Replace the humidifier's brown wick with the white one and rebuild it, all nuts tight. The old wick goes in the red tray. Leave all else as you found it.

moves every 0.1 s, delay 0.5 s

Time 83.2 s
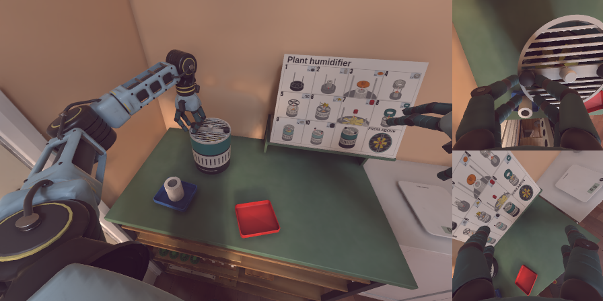C544 R596557315524577559552541425112t519434631i519566631m481566631r481434631e612525212 L465599385500600499596500472022t519518632i519480631m481484631r481517631e421560324 E532544

L511499502500427500500
L510499504500426500500t500490496i500516494m500502499r500498499
L508499506500426501500t500491497i500514495m500499500r500500501
L507499508500426501500t500492498i500512496m500498501r500502501
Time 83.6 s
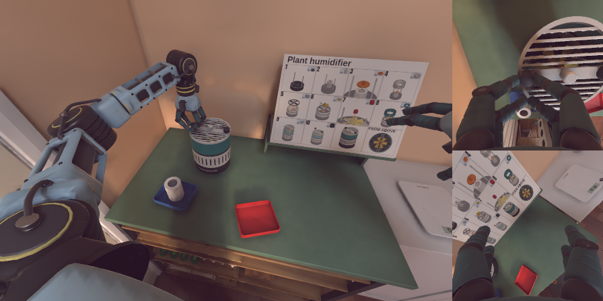C544 R596557315524577559552541425112t519434631i519566631m481566631r481434631e612525212 L466599384500600499598500479019t519516631i519481631m481494626r481507626e421560324 E532544

L504499509500426500500m500498501
L502499509501426500500t500493498i500511497r500502501
L499499510501426500500i500510497m500498501r500502501
L497499509500426501500t500494498i500508498m500497501r500503501
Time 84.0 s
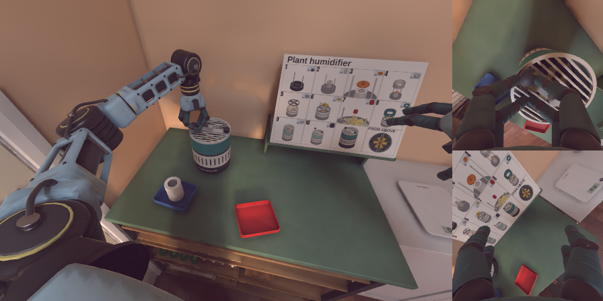C544 R596557315524577559552541425112t519434631i519566631m481566631r481434631e612525212 L469599386501600499582500558019t519517631i519481631m481494627r481507627e424561326 E532544

L494499508500425500500i500507498m500496501r500504501
L492499506500425500500t500495498
L490499505500426500500t500493498i500508498m500499500r500501500
L489499502500426500500t500491497i500511496m500503499r500497499
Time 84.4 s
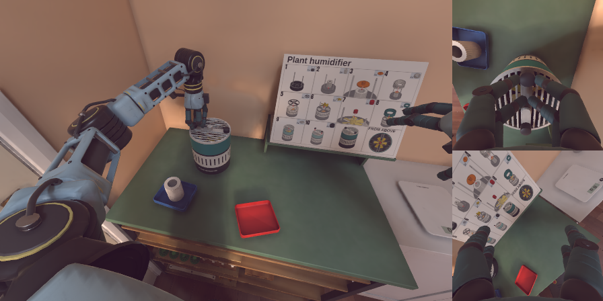C544 R596557315524577559552541425112t519434631i519566631m481566631r481434631e612525212 L471599389501600500507500600019t519517632i519482631m481492628r481509628e428561327 E532544

L489499500500426500500t500489496i500515494m500507497r500493497
L489499497500426501500i500516494m500507497r500493497
L489499495500430501500i500515495m500504498r500496498
L493497495500451500500i500514495m500501500r500499500
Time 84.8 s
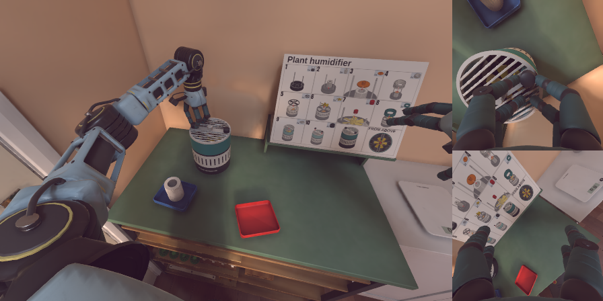C544 R596557315524577559552541425112t519434631i519566631m481566631r481434631e612525211 L470599393500600500426500568020t518518631i519482631m481489629r481512629e431562328 E532544

L496495496500474500500
L499494498t500491497
Li499514495
Li499513495m500500501r500501500
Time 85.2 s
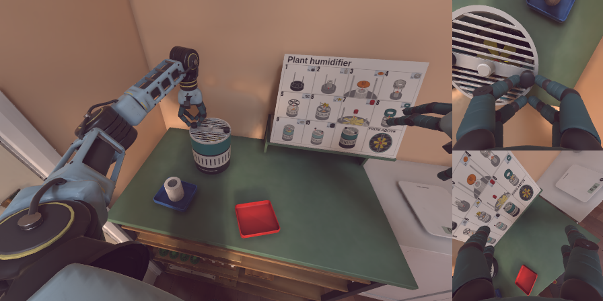C544 R596557315524577559552541425112t519434631i519566631m481566631r481434631e612525211 L466599394500600500401500485019t518517631i519482631m481493627r481508627e431562328 E532544

Lt500492497i499512496m500499500
Li499512496m500499500
L501498497t500493498i499512496
L502493492500502500500t500492498i499513496
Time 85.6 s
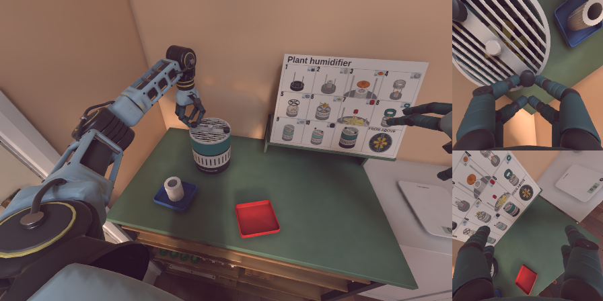C544 R596557315524577559552541425112t519434631i519566631m481566631r481434631e612525212 L464598393500600500417500444019t518517631i519482631m481493627r481508627e429563327 E532544

L505488486500503500500t500491497i499515495m500502499r500498499
L509488474500506500500i499515495
L513494466500507500500i499514495m500501500r500499500
L512503467500507500500i499513495
L509511475500505500500i499513496r500500501
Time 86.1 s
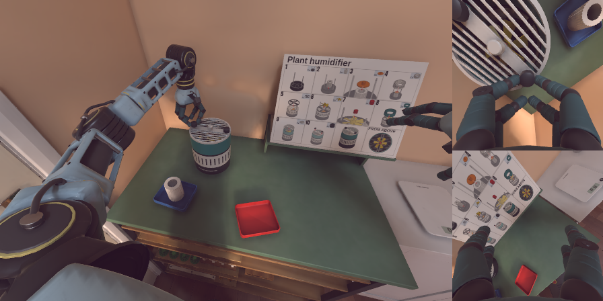C544 R596557315524577559552541425112t519434631i519566631m481566631r481434631e612525212 L464597393500600500417500444019t518517631i519481631m481492628r481509628e429563327 E532544

L505515486t500492497i499512496m500499500r500501500
L502515493i499512496r500501500
L500510497499501499500t500493498i499511496m500498500r500502500
Li499512496m500499500r500501500
